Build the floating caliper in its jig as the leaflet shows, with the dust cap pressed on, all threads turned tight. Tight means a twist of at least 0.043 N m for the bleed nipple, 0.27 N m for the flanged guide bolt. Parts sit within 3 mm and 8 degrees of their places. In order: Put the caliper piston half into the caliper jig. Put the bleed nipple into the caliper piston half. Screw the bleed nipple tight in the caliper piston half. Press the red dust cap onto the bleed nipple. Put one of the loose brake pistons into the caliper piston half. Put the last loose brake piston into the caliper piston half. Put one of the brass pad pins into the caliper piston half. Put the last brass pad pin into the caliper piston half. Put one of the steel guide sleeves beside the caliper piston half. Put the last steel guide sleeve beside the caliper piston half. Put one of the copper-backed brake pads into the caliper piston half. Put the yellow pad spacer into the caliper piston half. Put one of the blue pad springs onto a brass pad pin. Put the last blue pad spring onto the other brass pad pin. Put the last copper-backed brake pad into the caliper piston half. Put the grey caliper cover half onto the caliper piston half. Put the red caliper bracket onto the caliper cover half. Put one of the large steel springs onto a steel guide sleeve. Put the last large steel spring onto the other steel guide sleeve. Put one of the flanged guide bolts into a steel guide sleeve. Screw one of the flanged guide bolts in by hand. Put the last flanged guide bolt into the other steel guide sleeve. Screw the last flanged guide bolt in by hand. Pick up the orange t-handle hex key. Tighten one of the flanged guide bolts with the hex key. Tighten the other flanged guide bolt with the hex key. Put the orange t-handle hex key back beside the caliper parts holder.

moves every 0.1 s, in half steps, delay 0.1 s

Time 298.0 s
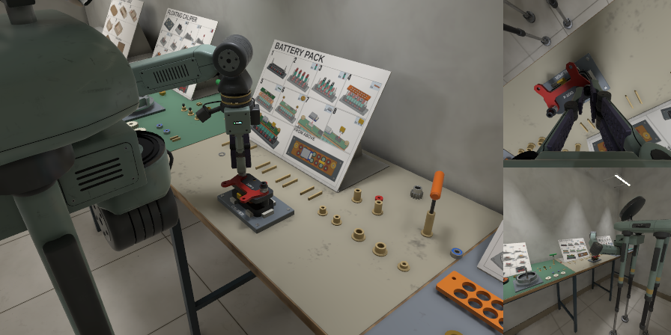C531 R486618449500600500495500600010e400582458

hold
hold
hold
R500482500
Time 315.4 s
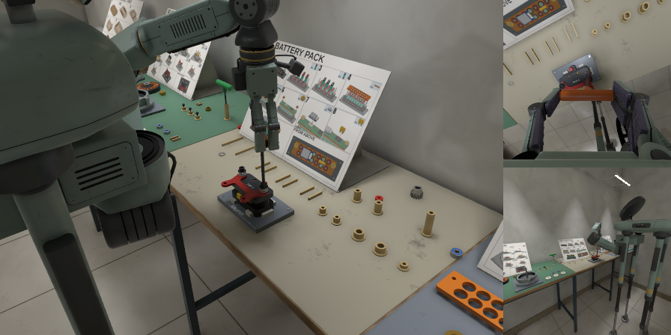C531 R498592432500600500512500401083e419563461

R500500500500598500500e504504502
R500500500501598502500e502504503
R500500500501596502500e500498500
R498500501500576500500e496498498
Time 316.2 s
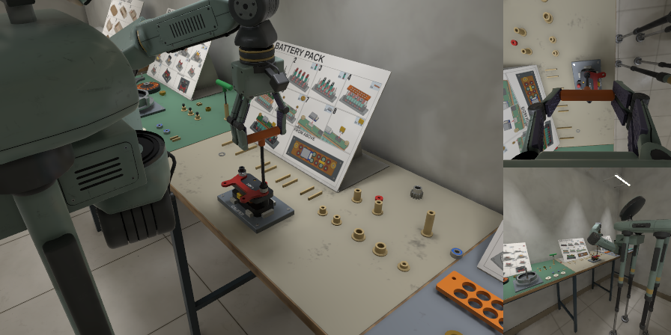C531 R498592432500600500411500454083e418562461

R500500500500546500500e500498500
R500500500500530500500
R500500500500514500500
hold
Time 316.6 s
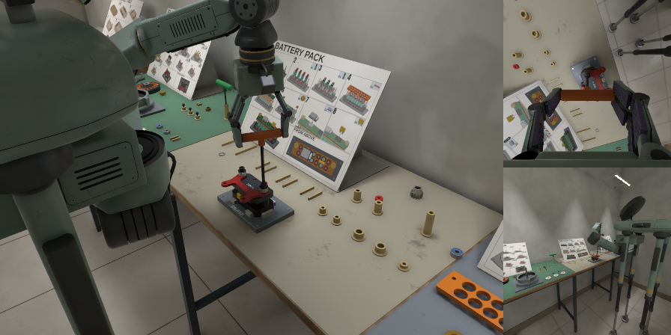C531 R498592432500600500402500480083e418562461

hold
R500500500500496500500
R500500500500488500500
R500500500500490500500
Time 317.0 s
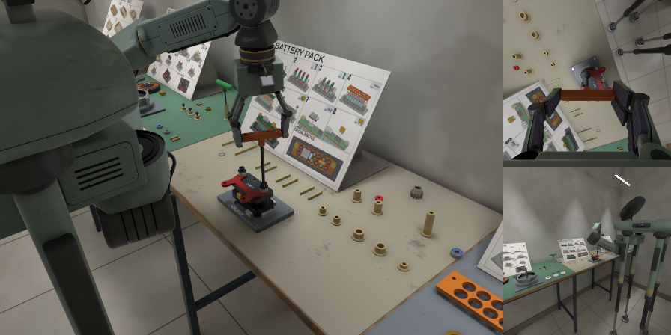C531 R498592432500600500402500480083e418562461

R500498500
R500492500500506500500
R500482500500512500500
R502472499500506500500
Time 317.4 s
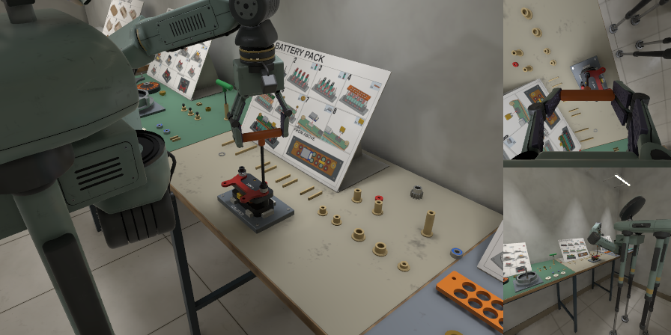C531 R498591432500600500403500477083e418562460

R508466498
R529464494500502500500
R554466488500512500500
R580480482500528500500e585472505
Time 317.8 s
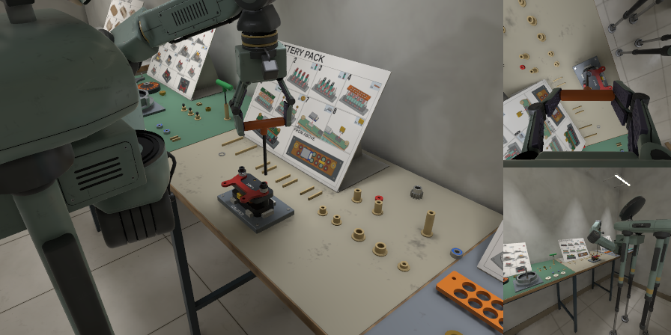C531 R501585432500600500402500481083e423558460

R600492477500540500500
R614500473502546499500
R619500472501550497500
R619500472501550497500
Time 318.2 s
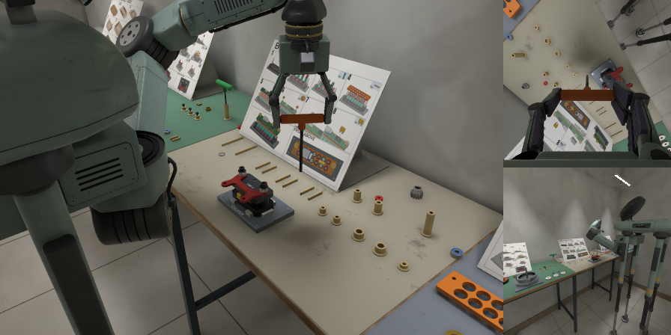C531 R521582427499600500400499507083e445554461

R622502470501550497500
R622502470501552497500
R621500471501552497500
R622500473501550497500
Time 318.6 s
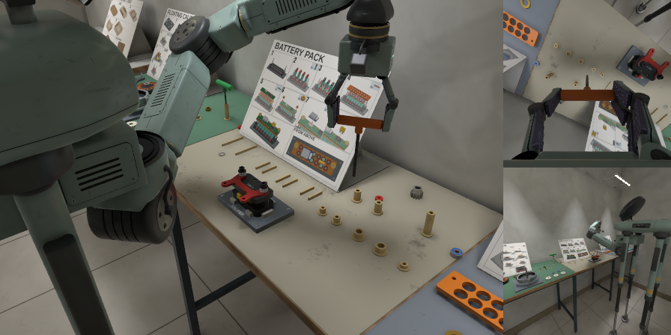C531 R547582421499600500410499543083e472555458

R617504473501548497500
R609520476499546498500
R595538480501540497500
R566558486501528497500
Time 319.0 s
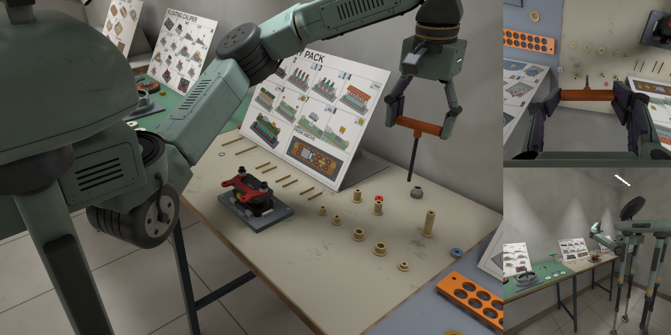C531 R572583415499600500430500572083e496558447

R537566492501516497500
R515556498
R504536502
R500518500
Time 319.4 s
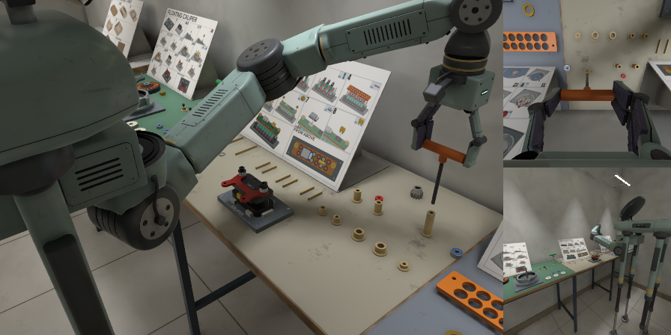C531 R581595413500600500441500581083e502564445

hold
hold
hold
R500502500
R500508500
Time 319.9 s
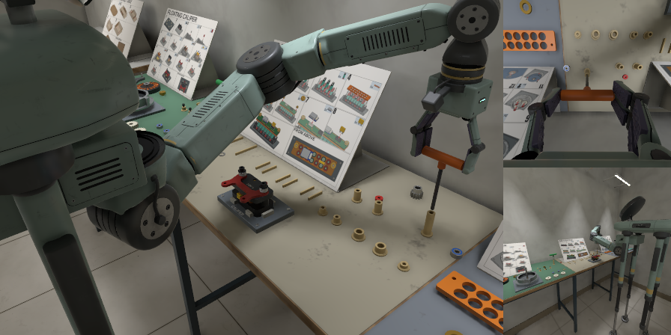C531 R581598413500600500441500581083e502566446

R500510500
R500510500
R500510500
R500512500
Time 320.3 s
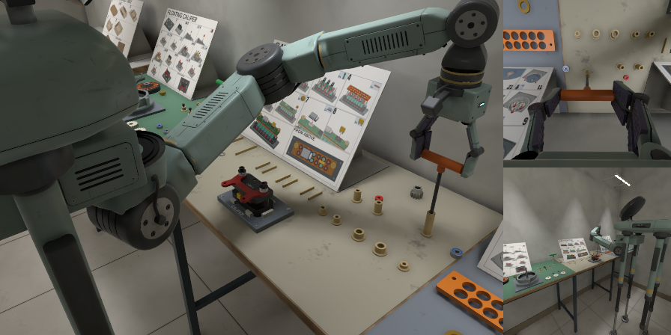C531 R581600413500600500441500581083e502566446

R500512500
R498512501500502500500
R498512501
R500510500
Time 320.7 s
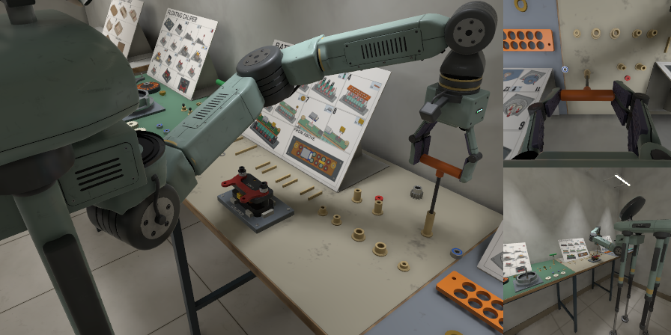C531 R581602413500600500442500581083e502568447

R500510500
R500510500
R500510500
R500510500
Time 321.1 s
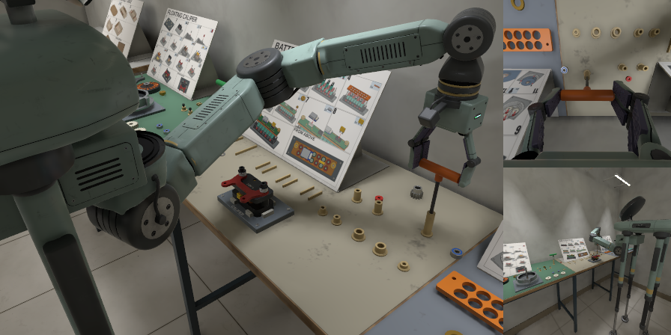C531 R581605413500600500442500581083e502569448

R500512500
R500512500
R500510500
R500510500
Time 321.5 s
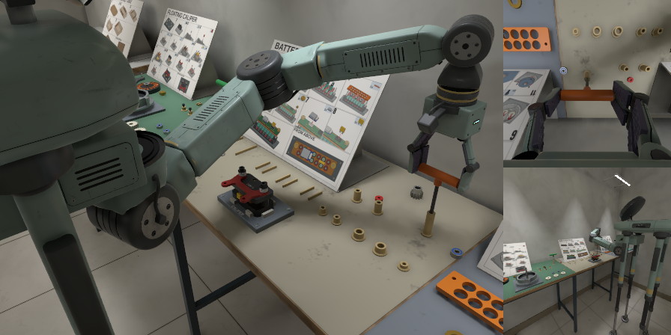C531 R581607413500600500442500581083e502570448

R500510500
R500512500
R500512500
R500512500
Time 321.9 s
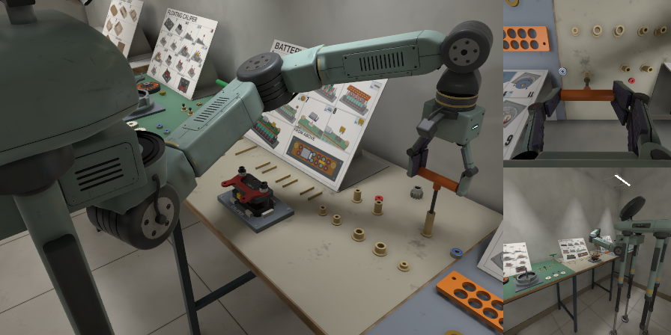C531 R581610413500600500442500581083e501571449

R500510500
R500510500
R500508500
hold
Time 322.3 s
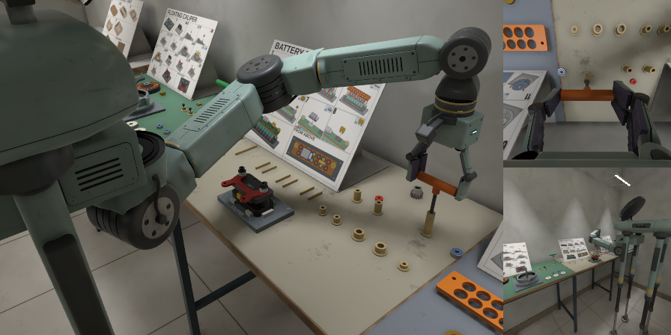C531 R581612413500600500442500581083e501573450

hold
hold
R500500500500500500517
hold
hold
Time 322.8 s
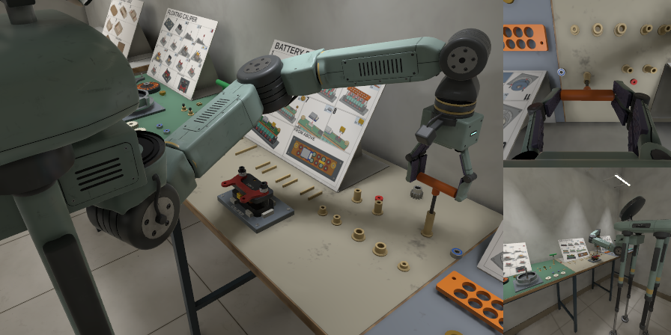C531 R581612413500600500442500581086e501573450

hold
hold
hold
R500492500
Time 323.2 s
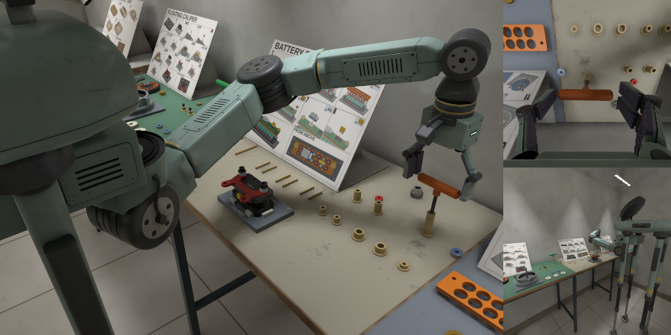C531 R581612413500600500442500581100e501573450

R500476500
R499456498
R495436496
R484430489500500500520
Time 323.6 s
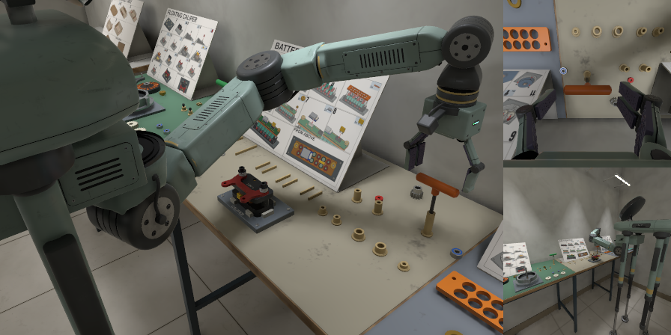C531 R581606413500600500442500581100e502570449

R469436476
R459448471
R455462469
R462474472
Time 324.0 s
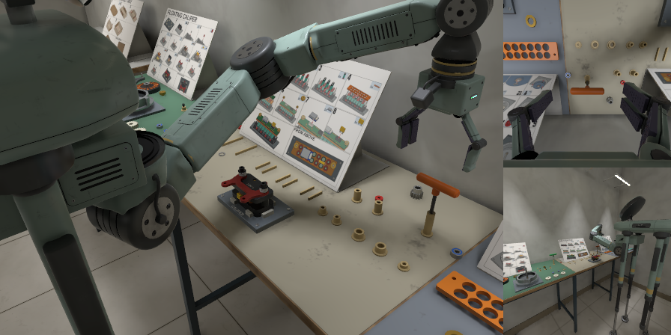C531 R574593408501600500441500581113e499564447

R474484481
R484492489
hold
hold
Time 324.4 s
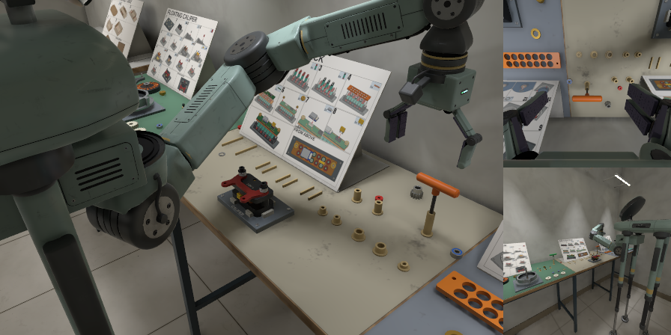C531 R569590404501600500442500581120e497561448

R502500499
hold
hold
hold
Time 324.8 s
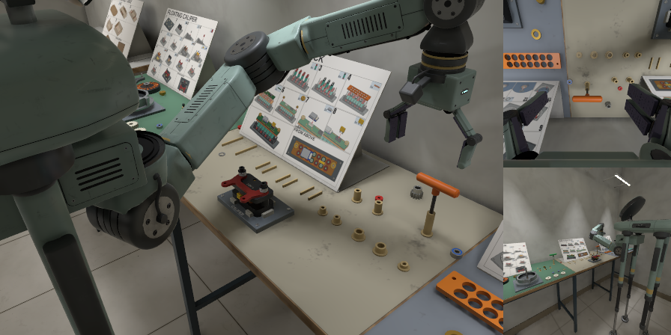C531 R569590404500600500442500581120e497561448

hold
hold
hold
hold
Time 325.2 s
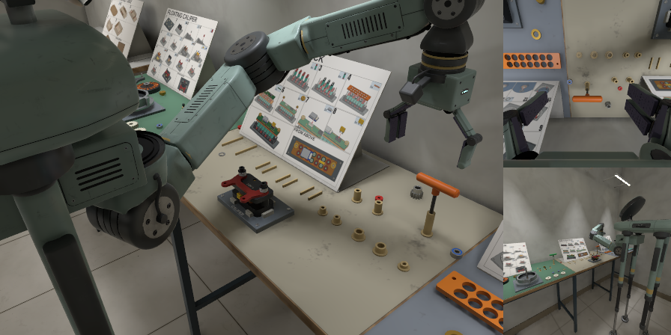C531 R569590404500600500442500581120e497561448

hold
hold
hold
hold
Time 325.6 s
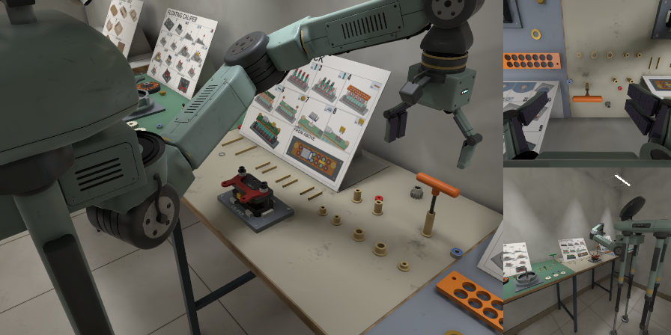C531 R569590404500600500442500581120e497561448

done
